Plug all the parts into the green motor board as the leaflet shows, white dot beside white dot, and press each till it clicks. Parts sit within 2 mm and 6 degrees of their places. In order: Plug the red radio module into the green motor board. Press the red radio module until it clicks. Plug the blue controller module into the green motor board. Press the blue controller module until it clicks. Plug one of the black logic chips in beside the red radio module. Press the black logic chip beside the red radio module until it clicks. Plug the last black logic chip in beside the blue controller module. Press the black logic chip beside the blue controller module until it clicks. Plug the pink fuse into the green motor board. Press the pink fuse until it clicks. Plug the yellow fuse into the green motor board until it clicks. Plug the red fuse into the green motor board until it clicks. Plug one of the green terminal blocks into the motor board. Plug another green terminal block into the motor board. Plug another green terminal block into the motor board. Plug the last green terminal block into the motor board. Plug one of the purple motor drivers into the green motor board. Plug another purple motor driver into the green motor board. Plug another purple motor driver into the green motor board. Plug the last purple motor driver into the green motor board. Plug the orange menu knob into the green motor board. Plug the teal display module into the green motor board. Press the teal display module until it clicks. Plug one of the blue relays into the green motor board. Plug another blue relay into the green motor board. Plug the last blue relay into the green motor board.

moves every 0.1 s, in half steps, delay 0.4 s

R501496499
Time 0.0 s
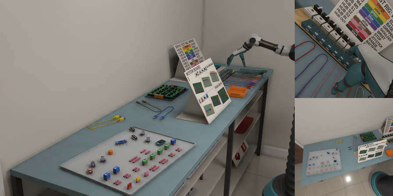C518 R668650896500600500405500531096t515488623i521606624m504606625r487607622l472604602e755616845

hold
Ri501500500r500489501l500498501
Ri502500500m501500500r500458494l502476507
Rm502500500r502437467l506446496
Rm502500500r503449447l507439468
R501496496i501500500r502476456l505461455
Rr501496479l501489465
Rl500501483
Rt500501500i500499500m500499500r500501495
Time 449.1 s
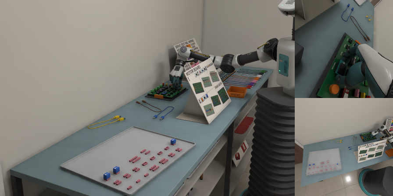C518 R552669821500600501452501412041t515519624i523575625m506574625r490540561l479540555e632627809

Rt500498500i500502500m500502500
Rt500496500i500505500m500505500
Rt500495500i500507500m500507500r500500501l500500501
Ri500505500m500505500r500500502l500499502
Ri500502500r500500503l500499503
hold
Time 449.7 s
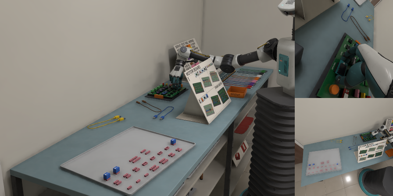C518 R552669821500600501452501412047t515516624i523578625m506578625r490540561l479540555e632627809

R504492498r500500502l500500502
R504486498r500500502l500500502
R504476498
R506466497
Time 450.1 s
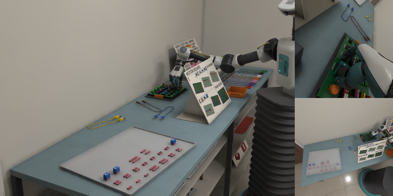C518 R552669821500600501452501412054t515512624i523581625m506581625r490540564l479539558e632627809

R504468498
R504478498
hold
hold
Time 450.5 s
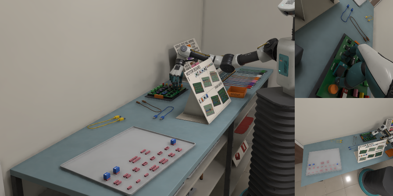C518 R552666821500600501452501412054t515512624i523581625m506581625r490540566l478539560e632626809

hold
Rt500512500i500488500m500488500
R504496498497502500500
Rt500512500i500488500m500488500
R503496500t500510500i500488500m500488500
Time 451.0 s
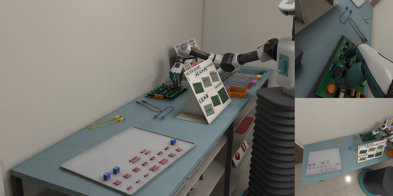C518 R552664821500600501452501412054t515512624i523581625m506581625r490540566l478539560e632625810

R503500500t500509500i500495500m500494500
R503504497t500503500i500494500m500494500
R503506497t500503500
R504506498t500501499i500498499m500498499
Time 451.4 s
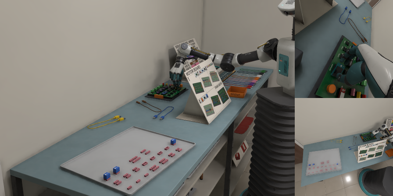C518 R552664821500600500451500413026t515526624i524567626m506567626r490540566l478539560e632625810

R506506500t501506498i499495498m500497498r500500498l501500498
R506508500t501506498m500497498r500500497
R506508500t500506498i499493498m500497499l501500497
R504510501t500505498r500500497
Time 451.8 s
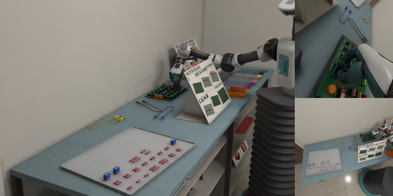C518 R552665821500600500451500413016t515531624i524564626m506561625r490540566l478539560e632625809

R506510503t500504499i499492498m500498499r500500497l500500498
R506512503t500504499m500498499l500500498
R507512504t500504499i499491497m500497499r500500497l500500498
R506516503l500501498
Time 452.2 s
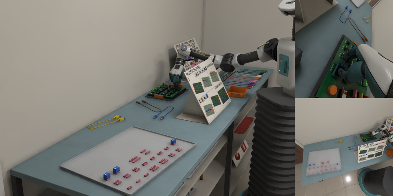C518 R552667820500600499451499413008t516538622i524564626m506558624r491540563l479539557e632626809

R506518503r499500497l500501498
R507520501t500502500i498491498m500497499r499501498l500501498
Rl500501498
R507516501
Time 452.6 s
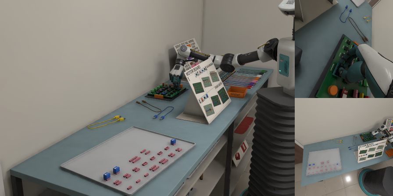C518 R552667821499600499451499413007t516540621i524565626m506559624r491540559l479540554e631626809

Rt501502500i499489497r500501499l500501499
hold
R507508501
R507502501r500501499
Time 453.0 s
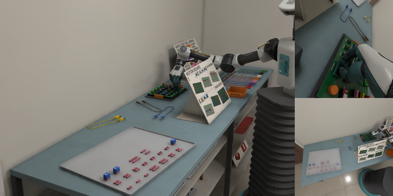C518 R552668821499600500451500413007t516541621i524566626m506560624r490541557l478541552e631626808

R507494501
R507484501i499497499r500502499
R507472501t500499500
R506462500t500498500i500499499m499496498
R506458497t499491504i501504502m500503502r500498507l501498506
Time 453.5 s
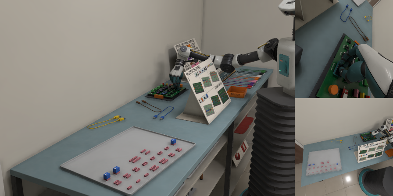C518 R552668821500600500451500413002t516542621i523558624m507560624r490542556l478542551e632626809

R504460496
R504472496r500498506
hold
Rt500499500r500500502l500500502
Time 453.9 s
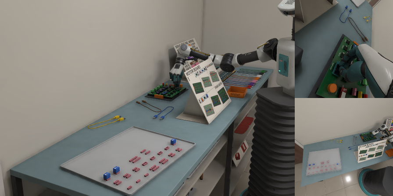C518 R552664822500600500451500413000t516541621i523556623m506556623r490543556l478542551e632624810

Rr500500502
Rr500500502
R503484500500502500500t500495500i500505500m500505500r500500502l500500501
R499462501500506500500r500499501
